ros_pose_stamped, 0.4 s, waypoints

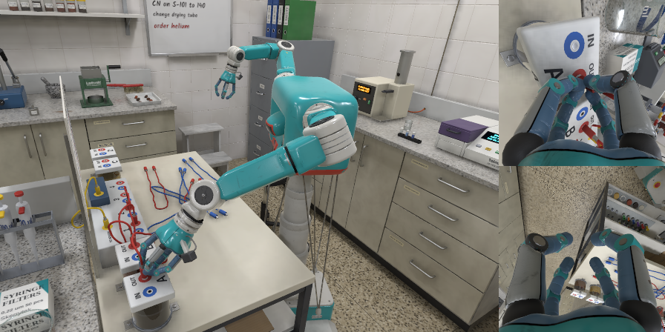R 328 -445 245, 29 0 -96, 1 100 0, 34, tips 0 -24 124, 24 0 123, 0 24 123, -24 0 123. L 515 648 120, 62 25 -75, 26 83 50, 4, tips 0 12 119, 3 0 120, 0 -5 121, -16 0 121. Base. Camera 366 1202 649, -10 -89 -44, -99 10 4
right_pose: {position: {x: 0.3283, y: -0.4448, z: 0.2447}, orientation: {x: 0.004, y: 0.989, z: 0.001, w: 0.149}}
right_gripper: {position: 0.0338}
right_thumb: {thumb_x: 0.0000, thumb_y: -0.0236, thumb_z: 0.1237}
right_index: {index_x: 0.0235, index_y: 0.0000, index_z: 0.1233}
right_middle: {middle_x: 0.0000, middle_y: 0.0235, middle_z: 0.1231}
right_ring: {ring_x: -0.0235, ring_y: 0.0000, ring_z: 0.1233}
left_pose: {position: {x: 0.5146, y: 0.6478, z: 0.1199}, orientation: {x: 0.211, y: 0.910, z: 0.204, w: 0.292}}
left_gripper: {position: 0.0037}
left_thumb: {thumb_x: 0.0000, thumb_y: 0.0119, thumb_z: 0.1193}
left_index: {index_x: 0.0031, index_y: 0.0000, index_z: 0.1201}
left_middle: {middle_x: 0.0000, middle_y: -0.0052, middle_z: 0.1211}
left_ring: {ring_x: -0.0156, ring_y: 0.0000, ring_z: 0.1213}
base: {forward: 0.0000, left: 0.0000, turn_left: 0.000}

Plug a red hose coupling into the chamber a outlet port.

right_pose: {position: {x: 0.3305, y: -0.4431, z: 0.2445}, orientation: {x: 0.007, y: 0.989, z: 0.000, w: 0.147}}
right_gripper: {position: 0.0339}
right_index: {index_x: 0.0238, index_y: 0.0000, index_z: 0.1235}
right_middle: {middle_x: 0.0000, middle_y: 0.0237, middle_z: 0.1235}
right_ring: {ring_x: -0.0238, ring_y: 0.0000, ring_z: 0.1235}
left_pose: {position: {x: 0.5127, y: 0.6485, z: 0.1010}, orientation: {x: 0.212, y: 0.914, z: 0.199, w: 0.283}}
left_gripper: {position: 0.0000}
left_thumb: {thumb_x: 0.0000, thumb_y: -0.0150, thumb_z: 0.0954}
left_index: {index_x: -0.0349, index_y: 0.0000, index_z: 0.0712}
left_middle: {middle_x: 0.0000, middle_y: 0.0347, middle_z: 0.0702}
left_ring: {ring_x: 0.0254, ring_y: 0.0000, ring_z: 0.0783}
base: {forward: -0.0007, left: 0.0000, turn_left: -0.001}
